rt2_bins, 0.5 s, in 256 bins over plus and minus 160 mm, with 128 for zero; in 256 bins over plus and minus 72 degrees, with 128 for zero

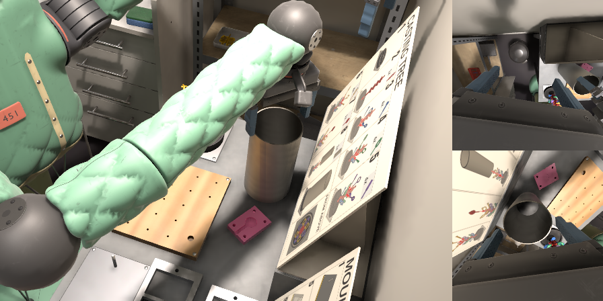R 666 213 207, 0 0 -100, -48 -88 0, 110. L 720 475 323, 0 0 -100, 0 -100 0, 110. Camera 950 -413 899, -35 55 -76, 81 58 5

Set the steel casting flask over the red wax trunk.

0 128 128 94 128 128 128 0 128 128 128 128 128 128 0
